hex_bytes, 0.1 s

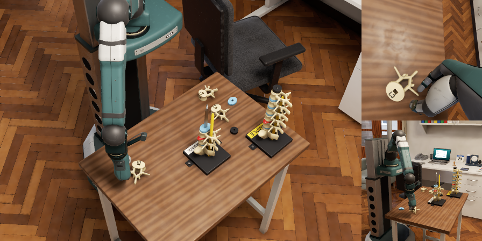R -183 1368 891, 0 80 60, 0 60 -80, 11, tips 15 28 124, 15 65 125, 7 43 74. Base. Camera 2183, 0 78 63, 100 0 0

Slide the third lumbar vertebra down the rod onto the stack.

80181280D800800800F067F07B680B7F184580A7F380081A800800800
